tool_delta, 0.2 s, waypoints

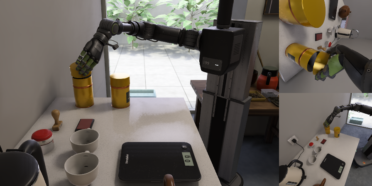R -238 278 941, -74 67 -3, 21 18 -96, 80, tips 16 1 114, 25 97 111, 6 98 114, -11 91 112, -29 91 94. Camera 453, 0 39 92, 100 0 0

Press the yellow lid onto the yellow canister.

R501500500500500500485t503534498i498490502m500487500r501500500l500501500
